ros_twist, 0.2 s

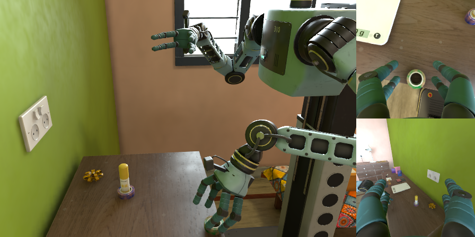R 416 -83 381, 50 87 -7, 87 -50 0, 112, tips 19 -66 131, 19 66 131, -19 66 131, -19 -66 131. L 359 329 50, 51 10 -85, 19 -98 0, 67, tips 19 41 131, 19 -42 131, -19 -41 131, -19 42 131. Camera 470 828 504, -7 -92 -39, -100 8 -1

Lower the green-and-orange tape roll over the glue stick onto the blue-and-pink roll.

right_twist: {linear: {x: 0.000, y: 0.000, z: 0.000}, angular: {x: 0.00, y: 0.00, z: 0.00}}
right_gripper: {position: 0.112}
right_thumb: {thumb_x: 0.000, thumb_y: 0.000, thumb_z: 0.000}
right_index: {index_x: 0.000, index_y: 0.000, index_z: 0.000}
right_middle: {middle_x: 0.000, middle_y: 0.000, middle_z: 0.000}
right_ring: {ring_x: 0.000, ring_y: 0.000, ring_z: 0.000}
left_twist: {linear: {x: 0.004, y: -0.004, z: -0.064}, angular: {x: 0.00, y: 0.00, z: 0.00}}
left_gripper: {position: 0.067}
left_thumb: {thumb_x: 0.000, thumb_y: 0.000, thumb_z: 0.000}
left_index: {index_x: 0.000, index_y: 0.000, index_z: 0.000}
left_middle: {middle_x: 0.000, middle_y: 0.000, middle_z: 0.000}
left_ring: {ring_x: 0.000, ring_y: 0.000, ring_z: 0.000}
